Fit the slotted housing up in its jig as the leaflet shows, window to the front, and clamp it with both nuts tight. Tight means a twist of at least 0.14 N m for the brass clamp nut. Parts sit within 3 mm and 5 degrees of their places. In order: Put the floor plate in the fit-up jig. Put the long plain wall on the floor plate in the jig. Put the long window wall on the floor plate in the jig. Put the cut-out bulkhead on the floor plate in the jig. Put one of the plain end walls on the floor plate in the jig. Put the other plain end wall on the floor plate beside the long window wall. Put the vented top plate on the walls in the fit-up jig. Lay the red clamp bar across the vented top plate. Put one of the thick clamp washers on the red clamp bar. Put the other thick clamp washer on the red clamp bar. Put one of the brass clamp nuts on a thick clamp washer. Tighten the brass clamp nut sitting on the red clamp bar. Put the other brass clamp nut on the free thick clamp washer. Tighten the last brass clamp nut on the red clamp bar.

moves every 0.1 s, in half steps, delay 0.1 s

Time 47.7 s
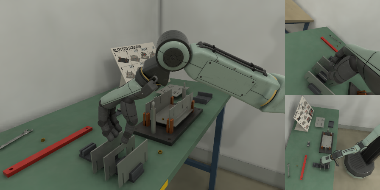C519 R483568370495600502409495540018t519538649i528575649m505575649r484575646e597539361

hold
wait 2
R501502501
hold
hold
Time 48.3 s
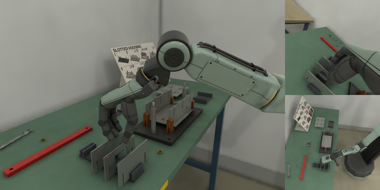C519 R483568370495600502409495540018t519538649i528575649m505575649r484575646e598539362

hold
R500518500
R500536500
R501544499
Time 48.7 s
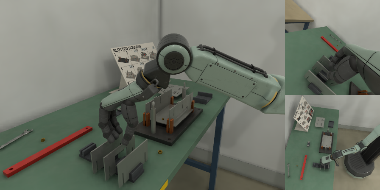C519 R483572370495600502409495540018t519538649i528575649m505575649r484575646e598539362

R500540500
R500524500
R500508500
Rm500501501
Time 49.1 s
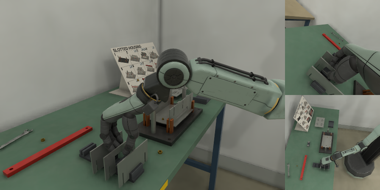C519 R483578370495600502409494540017t519538649i528575649m505574649r484575646e600540361

Rm500502501
Rt500501500m500500501r500498500
Rt500505500i500497500m500497500r500495500
Rm500496500r500495500
Rt500504500i500497500m500495500r500495500
Rt500504500i500496500m500496500r500495500
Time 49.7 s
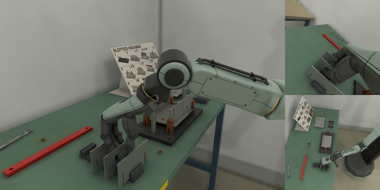C519 R483578370495600502409495540010t519542649i528572650m505570650r484571646e600540361

Rt500504500m500495500r500495500
Rt500504500i500496500m500495500r500494500
Rt500504500i500496500m500495500
Rt500504500i500496500
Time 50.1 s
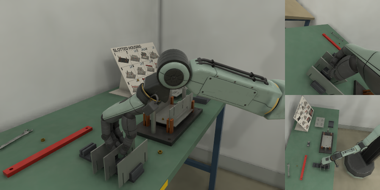C519 R483578370495600502409495540001t520546649i528568650m505564650r484564646e600540362

Rt500504498i500499499m500499499r500498500
Rt501514495i499494498m500497498
Rt502522491i499489496m501494497
Rt503524490i499487495m501493496
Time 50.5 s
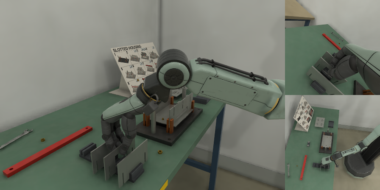C519 R483578370495600502409495540000t520548648i527567650m505564650r484561646e600540362

Ri499486494m501492496r500499499
R500496500501502499500r501495498
R500480500501504499500
R500458503500508500500r501497499
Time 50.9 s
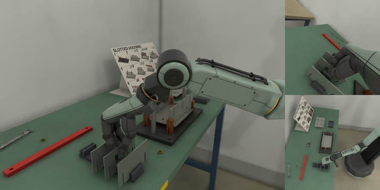C519 R483578370496600502409495541000t520549648i526566649m506564650r484560645e599540361

R501434513500520500500
R503416520500534500500
R504416524500542500500
R504422527500548500500
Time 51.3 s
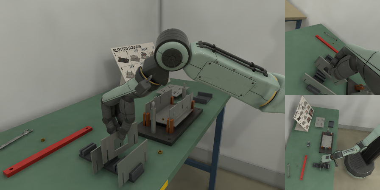C519 R484561374495600503421494561000t520549648i526567649m506563649r484560645e593536360

R504428527501550499500
R504428527501550499500
R504428527501548499500
R504430527501548499500
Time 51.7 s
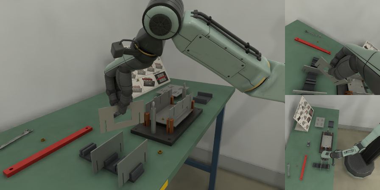C519 R485547379496600504445494583000t520549648i526567649m506563649r484560645e583529358

R506442523500542497500
R503454517500532497500
R501474510501518499500
hold
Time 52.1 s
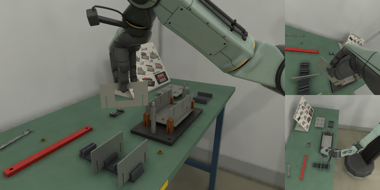C519 R486536384498600505470495595000t520549648i526567649m506563649r484560645e575522358

hold
R500498500
hold
B497500493
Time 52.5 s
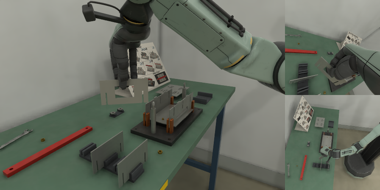C519 R486535384498600505470494595000t520549648i526567649m506563649r484560645e575522357

B493500481
B488500467
R504496504 B484501456
R504496504t501523491r500498499 B480501447
